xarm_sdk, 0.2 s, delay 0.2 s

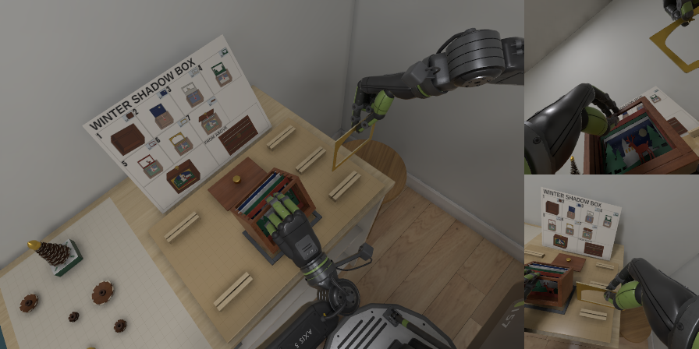R 454 -208 232, 9 42 -90, 99 -17 2, 0, tips 15 39 124, 17 51 125, 7 45 62, -10 43 56, -22 42 51. L 483 11 147, 96 -12 -24, -24 2 -97, 2, tips 16 -40 123, 24 -58 126, 4 -56 125, -10 -43 56, -22 -42 50. Base. Camera 229 161 728, 48 -26 -84, -66 -74 -15
right.set_servo_cartesian([454.4, -208.0, 232.5, 179.0, -25.2, 80.8])
right.set_gripper_position(0)
right.move_thumb(15.4, 39.1, 124.1)
right.move_index(16.6, 51.0, 125.4)
right.move_middle(6.7, 44.8, 62.4)
right.move_ring(-10.2, 43.5, 56.0)
right.move_little(-22.0, 42.1, 51.0)
left.set_servo_cartesian([482.7, 11.2, 147.0, -103.6, -0.5, -96.8])
left.set_gripper_position(14)
left.move_thumb(16.0, -40.5, 123.1)
left.move_index(23.6, -57.8, 125.6)
left.move_middle(4.3, -56.3, 125.1)
left.move_ring(-10.1, -43.1, 56.0)
left.move_little(-21.9, -41.7, 50.5)
base.move(0.0, 0.0, 0.0)

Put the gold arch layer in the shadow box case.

right.set_servo_cartesian([454.6, -207.7, 232.5, 179.0, -25.1, 80.8])
right.move_thumb(17.7, 49.6, 120.4)
right.move_index(18.6, 39.7, 120.7)
right.move_middle(6.7, 44.8, 62.3)
right.move_ring(-10.3, 43.7, 55.9)
right.move_little(-21.4, 41.6, 50.9)
left.set_servo_cartesian([466.0, 13.6, 133.5, -95.4, 0.2, -96.4])
left.set_gripper_position(0)
left.move_thumb(17.0, -66.8, 110.9)
left.move_index(20.6, -41.6, 118.5)
left.move_middle(5.3, -37.6, 115.2)
left.move_ring(-10.4, -43.0, 55.9)
left.move_little(-21.2, -40.9, 51.0)
